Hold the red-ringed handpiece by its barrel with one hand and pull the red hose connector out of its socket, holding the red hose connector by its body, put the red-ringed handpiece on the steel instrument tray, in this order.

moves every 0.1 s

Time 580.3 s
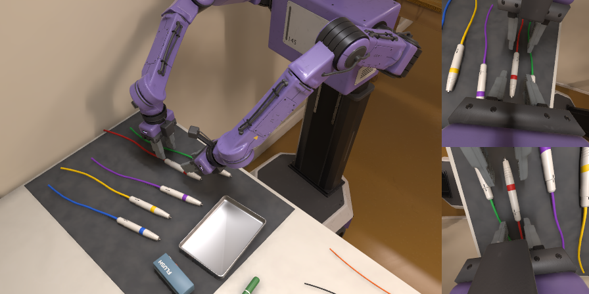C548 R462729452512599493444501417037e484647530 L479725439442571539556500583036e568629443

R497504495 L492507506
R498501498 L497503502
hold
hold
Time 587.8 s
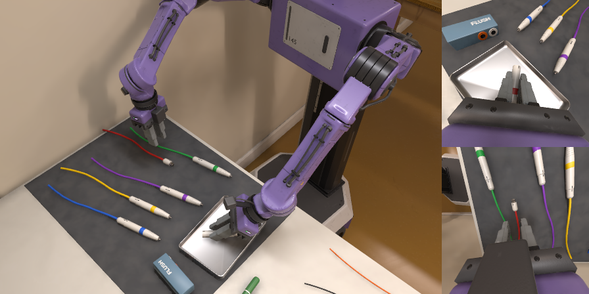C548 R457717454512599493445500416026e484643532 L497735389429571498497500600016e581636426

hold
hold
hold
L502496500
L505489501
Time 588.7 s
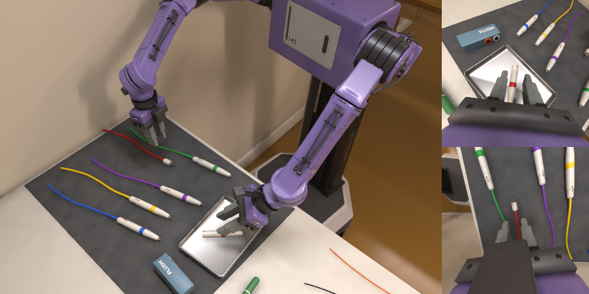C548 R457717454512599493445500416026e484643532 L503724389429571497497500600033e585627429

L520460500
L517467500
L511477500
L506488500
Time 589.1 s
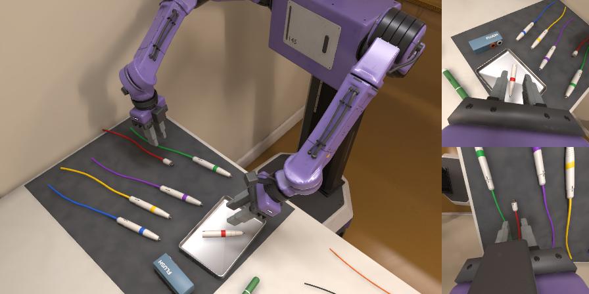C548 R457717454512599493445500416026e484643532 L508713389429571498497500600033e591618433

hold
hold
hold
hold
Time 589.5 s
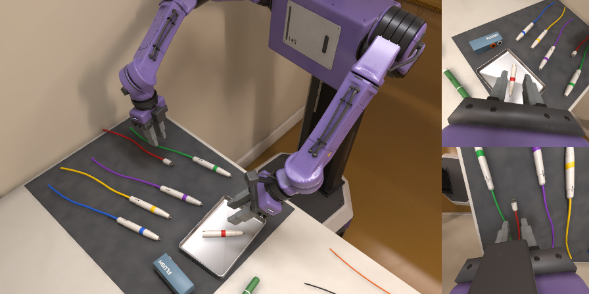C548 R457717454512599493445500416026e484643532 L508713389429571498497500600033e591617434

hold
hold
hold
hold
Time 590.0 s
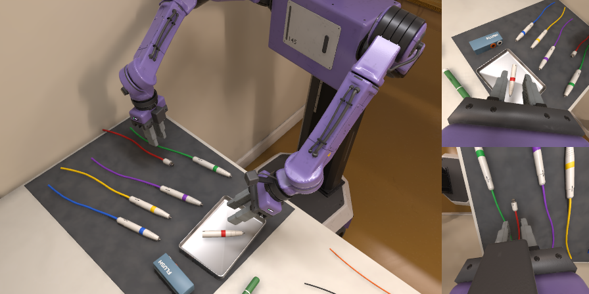C548 R457717454512599493445500416026e484643532 L508713389429571498497500600033e591617434

done
